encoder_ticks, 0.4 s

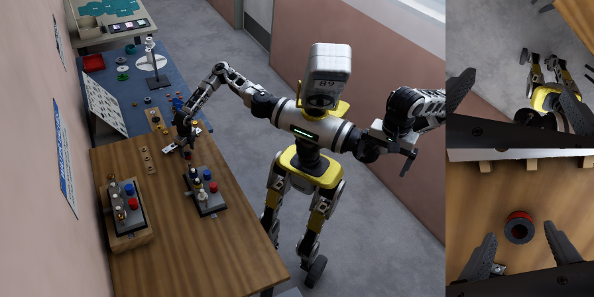R joints 87 114 -110 111 -97 68 -93, 210 -533 903, 0 0 -100, -100 -2 0, 62. L joints 9 144 26 92 -30 112 -156, 273 296 1380, 0 0 -100, 0 -100 0, 110. Torso joints 468. Base. Camera 1062 353 2097, -56 -44 -70, -59 80 -3
3036,3346,797,3307,940,2827,986,62,2148,3681,2346,3092,1710,3320,270,110,468,0,0,2048

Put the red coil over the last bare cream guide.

3025,3326,760,3289,932,2777,992,62,2148,3681,2346,3092,1710,3320,270,110,468,0,0,2048
